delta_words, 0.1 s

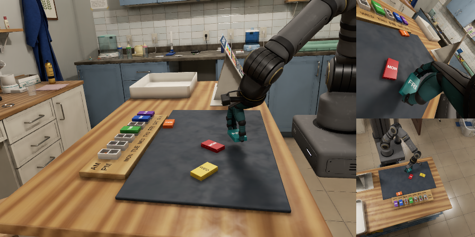R 140 280 632, 0 100 0, -14 0 99, 52, tips 13 8 104, 20 73 105, 6 73 105. Base. Camera 332, -2 34 94, 100 6 0

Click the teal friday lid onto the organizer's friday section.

R left 66 up 17 away 36 ccw 15 close 15t503528495i499485499m500486497 B500500500
